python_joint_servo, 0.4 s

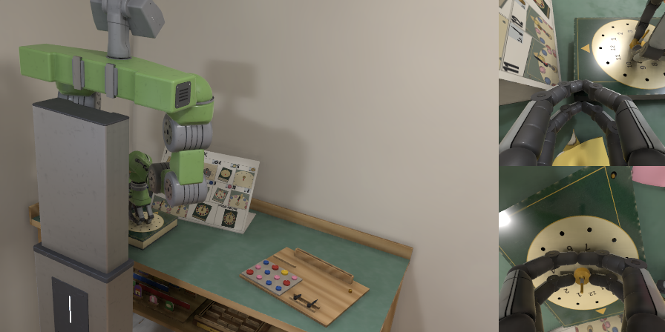R joints -55 -3 68 19 31 -101 16, 345 176 841, 0 -1 -100, 34 94 -1, 0, tips 19 -11 126, 18 2 124, -18 17 131, -18 -17 131. L joints 33 4 49 21 82 -127 9, 461 267 840, -1 -71 -70, -100 2 0, 0, tips 18 4 146, 18 -5 145, -18 -5 146, -18 4 146. Torso joints 784. Base. Camera -1028 -926 1816, 84 40 -37, 46 -88 9
right.servo_j([-0.960, -0.053, 1.179, 0.333, 0.538, -1.763, 0.282])
right.gripper.move(0.000)
right.move_thumb(0.019, -0.011, 0.126)
right.move_index(0.018, 0.002, 0.124)
right.move_middle(-0.018, 0.017, 0.131)
right.move_ring(-0.018, -0.017, 0.131)
left.servo_j([0.573, 0.078, 0.863, 0.364, 1.430, -2.209, 0.162])
left.gripper.move(0.000)
left.move_thumb(0.018, 0.004, 0.146)
left.move_index(0.018, -0.005, 0.145)
left.move_middle(-0.018, -0.005, 0.146)
left.move_ring(-0.018, 0.004, 0.146)
torso.move(0.784)
base.move(0.000, 0.000, 0.000)

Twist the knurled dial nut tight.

right.servo_j([-0.960, -0.054, 1.179, 0.336, 0.540, -1.768, 0.240])
right.move_thumb(0.019, -0.010, 0.125)
right.move_index(0.018, -0.002, 0.121)
right.move_middle(-0.018, -0.003, 0.119)
right.move_ring(-0.018, 0.004, 0.118)
left.servo_j([0.572, 0.074, 0.863, 0.368, 1.422, -2.206, 0.161])
left.move_thumb(0.018, -0.021, 0.131)
left.move_index(0.018, 0.029, 0.123)
left.move_middle(-0.018, 0.029, 0.122)
left.move_ring(-0.018, -0.029, 0.122)
